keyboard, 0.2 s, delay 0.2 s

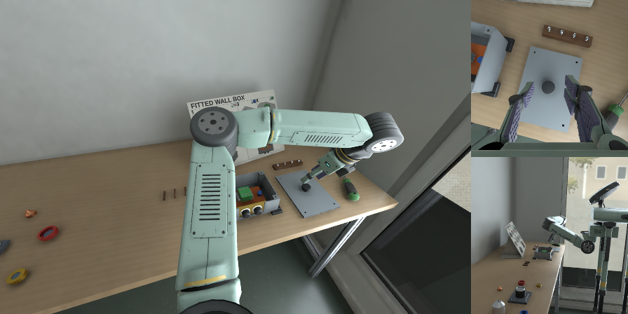R 268 404 421, -20 90 38, 86 -2 51, 55. Base. Head -16 37. Camera 490, 0 61 79, 100 0 0

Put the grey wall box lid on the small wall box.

> f1
